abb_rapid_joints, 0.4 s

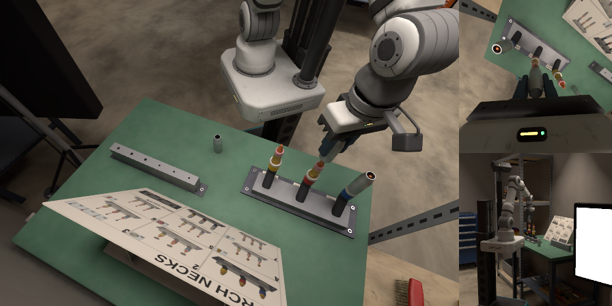R joints -86 19 103 0 58 0, 98 494 243, 0 -1 -100, 100 -8 0, 30. Torso joints 515. Base. Camera 384 658 609, -18 -51 -84, -95 32 1
MoveAbsJ [-85.7,18.9,103.4,-0.2,58.4,0.4], vmax, fine, tool0;
g_MoveTo 29.5;
Set_torso [515.3];
Set_base [0.0,0.0,0.0];

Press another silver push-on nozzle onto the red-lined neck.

MoveAbsJ [-85.8,19.4,103.6,-0.2,57.8,0.0], vmax, fine, tool0;
g_MoveTo 1.4;
